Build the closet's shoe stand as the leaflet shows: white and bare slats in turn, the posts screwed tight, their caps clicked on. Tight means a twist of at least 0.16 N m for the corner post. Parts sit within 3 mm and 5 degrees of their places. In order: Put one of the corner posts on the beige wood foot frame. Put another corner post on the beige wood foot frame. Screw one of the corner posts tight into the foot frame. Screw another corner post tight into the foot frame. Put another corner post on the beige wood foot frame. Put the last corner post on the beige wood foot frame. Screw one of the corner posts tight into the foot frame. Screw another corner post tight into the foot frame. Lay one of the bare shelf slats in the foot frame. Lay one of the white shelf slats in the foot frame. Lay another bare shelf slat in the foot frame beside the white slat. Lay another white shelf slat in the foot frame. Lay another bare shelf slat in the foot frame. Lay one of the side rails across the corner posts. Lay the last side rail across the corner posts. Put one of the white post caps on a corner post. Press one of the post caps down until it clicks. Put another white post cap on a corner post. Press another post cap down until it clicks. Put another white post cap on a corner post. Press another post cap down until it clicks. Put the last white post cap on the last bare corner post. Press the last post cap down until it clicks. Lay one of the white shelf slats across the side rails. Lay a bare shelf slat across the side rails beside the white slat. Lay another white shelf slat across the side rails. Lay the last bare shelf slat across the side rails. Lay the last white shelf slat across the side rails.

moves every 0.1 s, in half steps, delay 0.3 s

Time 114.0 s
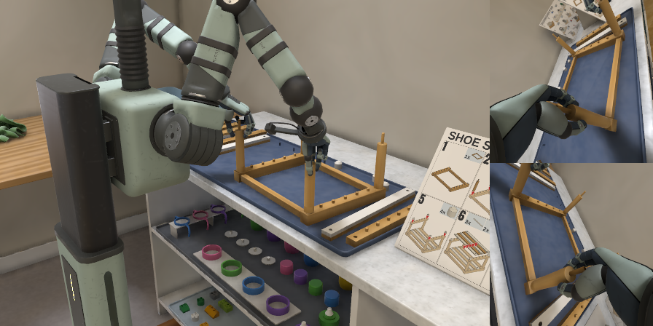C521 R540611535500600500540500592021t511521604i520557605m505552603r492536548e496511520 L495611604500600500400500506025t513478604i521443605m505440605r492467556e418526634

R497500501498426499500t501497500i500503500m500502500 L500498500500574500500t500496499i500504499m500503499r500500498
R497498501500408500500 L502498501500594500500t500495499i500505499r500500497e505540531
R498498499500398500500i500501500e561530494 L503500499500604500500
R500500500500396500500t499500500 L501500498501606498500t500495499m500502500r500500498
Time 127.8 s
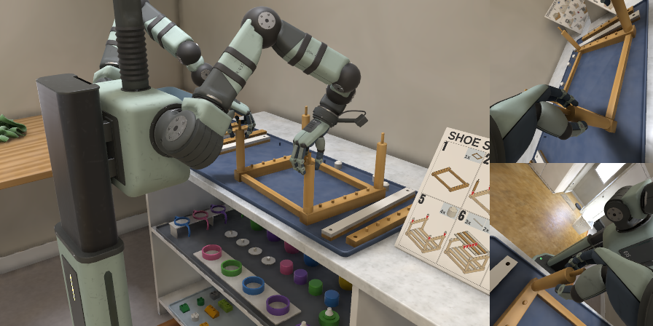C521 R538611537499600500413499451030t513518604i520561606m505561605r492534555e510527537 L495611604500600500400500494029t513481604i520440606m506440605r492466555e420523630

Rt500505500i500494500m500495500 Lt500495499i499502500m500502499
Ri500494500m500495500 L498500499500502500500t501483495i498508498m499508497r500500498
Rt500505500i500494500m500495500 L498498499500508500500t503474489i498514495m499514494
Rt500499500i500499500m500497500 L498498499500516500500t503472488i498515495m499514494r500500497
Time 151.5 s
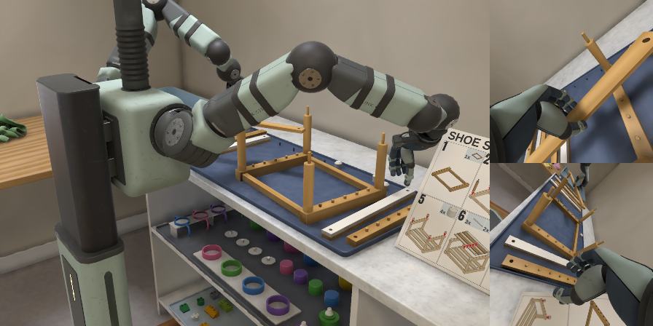C521 R588606511500600501480499598042t513512604i518566606m504567605r490567602e530537476 L507609623502600497446498416026t513480604i518443605m503442605r489442602e440519615

L548518410498530499500e550520469
L546524409498528499500
L543528409498524499500
L539532409500520500500e555534460
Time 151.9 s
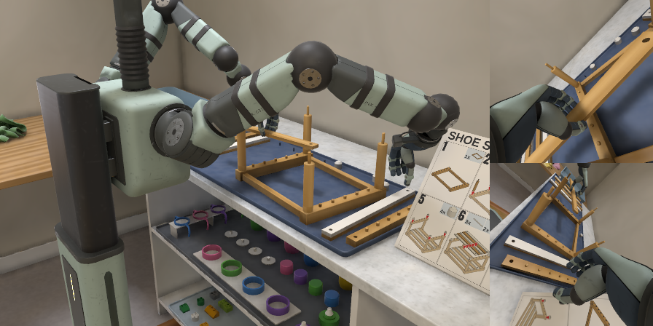C521 R588606511500600501480499598042t513512604i518566606m504567605r490567602e530537476 L520613601501600495425498434026t513480604i518443605m503442605r489442602e449522608

L532538412500518500500
L513552429498514499500
L492564449498510499500
L482556471
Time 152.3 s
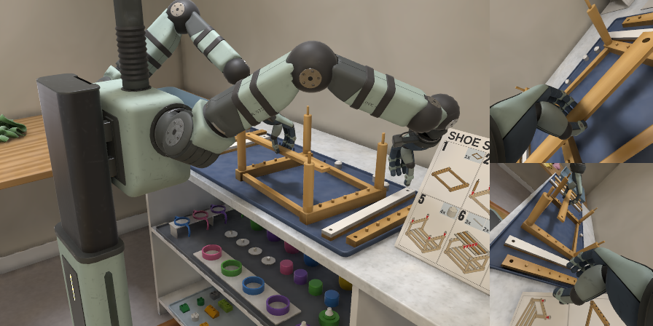C521 R588606511500600501480499598042t513512604i518566606m504567605r490567602e530537476 L529621581500600495416497446026t513480604i518443605m503442605r489442602e461528599

L480538486e522528501
L487518495e513520510
hold
hold
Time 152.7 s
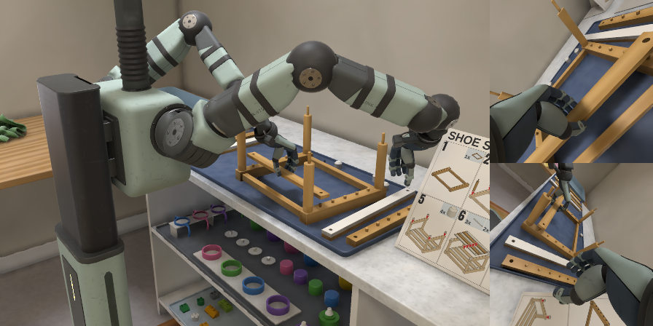C521 R588606511500600501480499598042t513512604i518566606m504567605r490567602e530536476 L526631575500600495414497449026t513480604i518443605m503442605r489442602e467535595

hold
hold
hold
hold
hold
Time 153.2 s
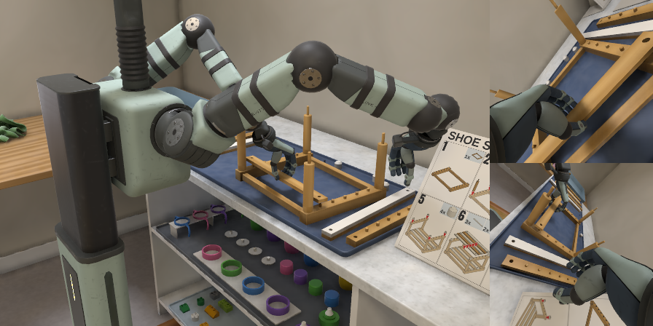C521 R588606511500600501480499598042t513512604i518566606m504567605r490567602e530536476 L526632575500600494414497449026t513480604i518443605m503442605r489442602e468536596

L497500501
L499502502501500498500
L500506504502500497500e509514505
L500508504502500497500e510518510
L500508504502500497500e510518510
L500506504502500497500e508516507
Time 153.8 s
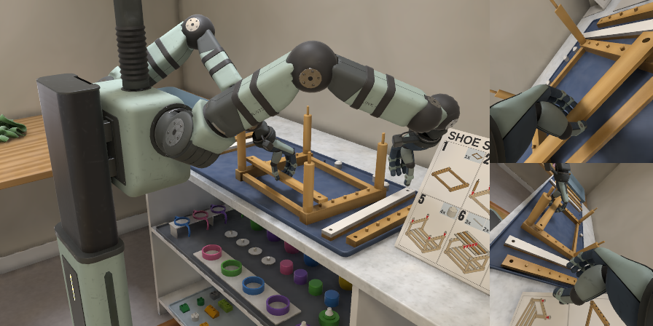C521 R588606511500600501480499598042t513512604i518566606m504567605r490567602e530536476 L526633576501600495414499448026t513480604i518443605m503442605r489442602e469537596

L499502502
L498502499
L498504499
L497506501
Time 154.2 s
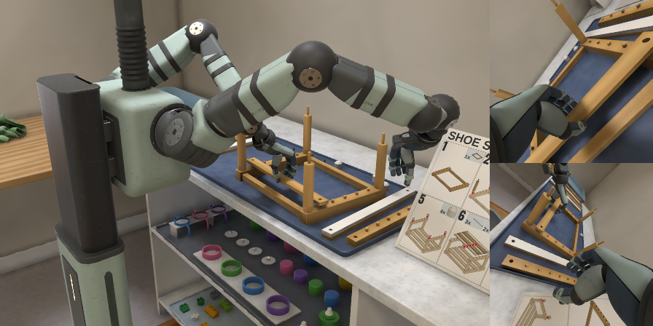C521 R588606511500600501480499598042t513512604i518566606m504567605r490567602e530537476 L527635577503600497414501449026t513480604i518443605m503442605r489442602e470540598

L497506501
L497506501
L497508501
L497506501
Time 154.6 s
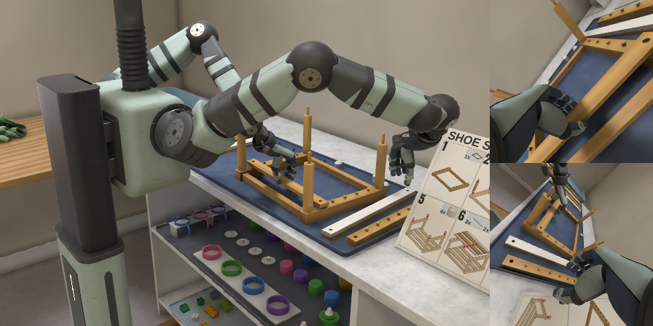C521 R588606511500600501480499598042t513512604i518566606m504567605r490567602e530537476 L527636576503600497414501449026t513480604i518443605m503442605r489443602e470541598

hold
hold
hold
R494480510500496500500 Lt499492498i499504499m500502499r500501500
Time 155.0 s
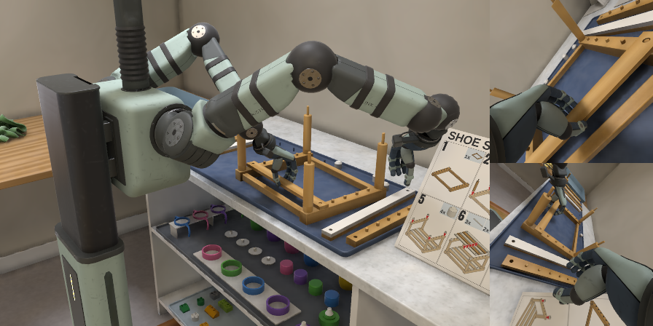C521 R588606511500600501480499598042t513512604i518566606m504567605r490567602e530537476 L527638577503600497414501448026t513481604i518443605m503443605r489443602e471542598

R489466524500490500500 Lt500499500i500501500m500501500r500501500
R482466547499480502500 Lt500501500i500499500m500499500r500499500
R474478568498472503500
R473492579498468503500 L497498501t500501500i500499500m500499500r500498500
R474508582501466503500 Li500499500m500498500r500498500
